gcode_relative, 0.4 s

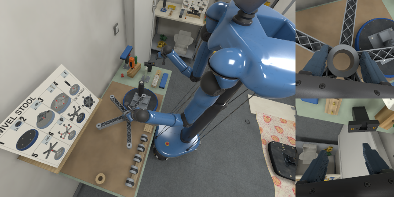R 367 -429 263, 23 -52 -82, 91 41 0, 72. L 487 246 278, 52 -37 -77, -58 -81 0, 67. Base. Camera 310 678 1129, 7 -57 -82, -97 -22 7

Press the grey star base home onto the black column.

T2 G91 G1 X-34.9 Y-73.0 Z44.5 A-0.2 B-0.1 C-3.6 S56.7
